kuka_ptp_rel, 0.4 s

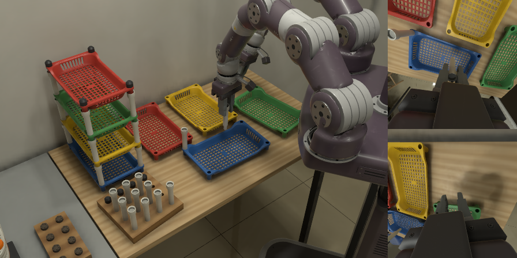R joints 40 54 31 73 51 23 -68, 450 -425 92, 28 16 -95, -29 -92 -25, 25. L joints -42 50 23 73 -1 33 15, 409 -120 154, 1 0 -100, -45 -89 -1, 22. Torso joints 828. Base. Camera 92 994 1037, 28 -71 -64, -94 -35 -2

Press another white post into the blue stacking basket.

R: PTP_REL {A1 -0.06, A2 -0.05, A3 0.03, A4 0.04, A5 0.03, A6 -0.06, A7 0.02}
L: PTP_REL {A1 -8.32, A2 9.55, A3 -5.24, A4 -11.14, A5 -0.06, A6 6.82, A7 8.36}
L: GRIP(0.0)
